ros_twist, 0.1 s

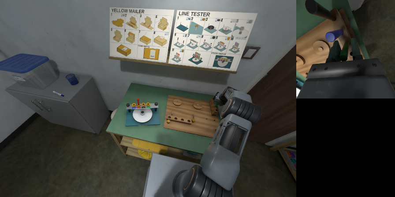R 677 -259 113, 37 -11 -92, -30 -95 0, 30. Base. Camera 17 184 774, 65 15 -74, 22 -98 0

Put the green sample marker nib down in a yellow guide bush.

twist: {linear: {x: 0.000, y: 0.000, z: 0.000}, angular: {x: 0.00, y: 0.00, z: 0.00}}
gripper: {position: 0.007}
cmd_vel: {linear: {x: 0.000, y: 0.000}, angular: {z: 0.00}}
